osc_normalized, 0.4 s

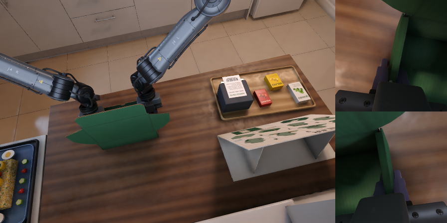R 415 -106 805, 43 2 -90, 6 -100 0, 14. L 395 134 809, 37 6 -93, 7 -100 -4, 15. Base. Camera 806 183 1594, -49 2 -87, 16 98 -7

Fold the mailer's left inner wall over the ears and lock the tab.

[0.000, 0.000, 0.000, 0.000, 0.000, 0.000, 0.73, 0.018, 0.002, 0.011, -0.056, -0.083, -0.007, 0.71, 0.000, 0.000, 0.000]
